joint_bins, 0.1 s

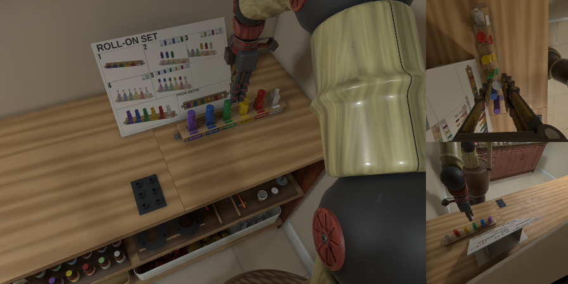R joints -24 28 27 74 1 52 -102, 637 278 164, -1 1 -100, -81 -58 0, 23. Torso joints 302. Base. Camera 11 172 796, 55 14 -82, 33 -94 6

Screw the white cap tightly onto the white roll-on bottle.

134 134 125 121 127 133 108 26 128 128 128 128
